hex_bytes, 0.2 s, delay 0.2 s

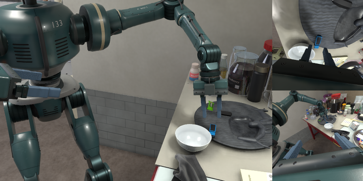R -219 283 552, 74 39 55, 61 -4 -79, 110. L 264 508 756, 9 94 -32, 93 -19 -31, 38. Camera 1376, 0 48 88, 100 0 0

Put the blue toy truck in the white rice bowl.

8018008018018008000007FF7FE8CA8008007FFA82
